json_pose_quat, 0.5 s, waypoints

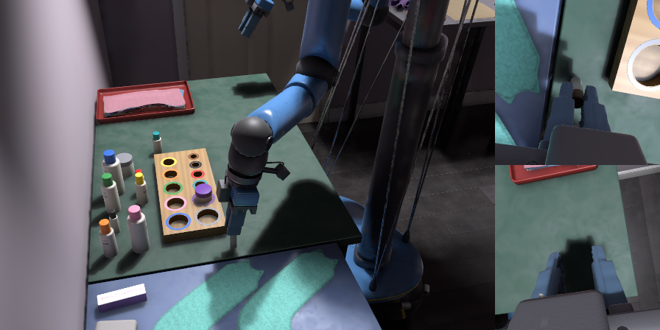R 415 -65 1006, 40 29 -87, 59 -81 0, 30. L 153 627 862, 14 10 -98, 59 -81 0, 12. Base. Camera -150 1286 1565, 30 -74 -60, -92 -38 1
{"right": {"position": [0.415, -0.065, 1.006], "rotation": [0.079, -0.919, -0.299, -0.244], "gripper": 0.030}, "left": {"position": [0.153, 0.627, 0.862], "rotation": [0.028, -0.947, -0.309, -0.082], "gripper": 0.012}, "base": [0.000, 0.000, 0.000]}

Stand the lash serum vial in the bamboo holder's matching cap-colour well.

{"right": {"position": [0.415, -0.064, 1.006]}, "left": {"position": [0.152, 0.625, 0.881], "rotation": [0.029, -0.947, -0.310, -0.083], "gripper": 0.009}}
